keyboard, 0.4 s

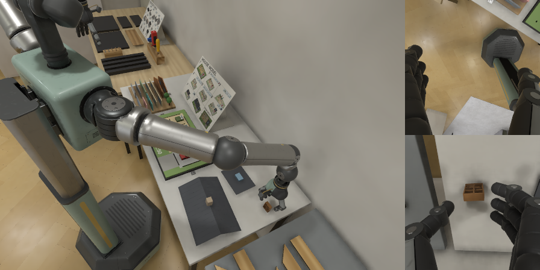R 371 940 480, 2 100 -3, -50 4 86, 52, tips 0 -36 145, 23 34 147, 0 34 146, -23 33 147. L -533 569 1162, 0 100 0, 75 0 -66, 126, tips 0 76 145, 23 -74 147, 0 -74 147, -23 -74 147. Base. Camera 995, 5 73 68, 100 -7 0

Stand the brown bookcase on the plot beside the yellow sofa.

R> f27 w1 x30 thumb 0 9 0 index 0 -8 0 middle 0 -8 0 ring 0 -9 0
